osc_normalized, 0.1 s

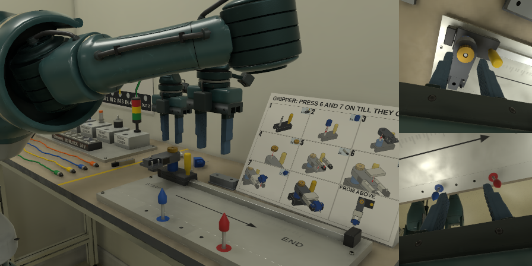R 358 -268 182, -1 0 -100, 3 -100 0, 55. L 490 11 125, 1 0 -100, 10 -99 0, 39. Base. Camera -199 -776 388, 69 68 -23, 70 -71 0

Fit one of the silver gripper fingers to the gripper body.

[0.000, 0.000, 0.000, 0.000, 0.000, 0.000, 0.01, 0.000, 0.000, 0.000, 0.000, 0.000, 0.000, 0.29, 0.052, 0.000, 0.000]
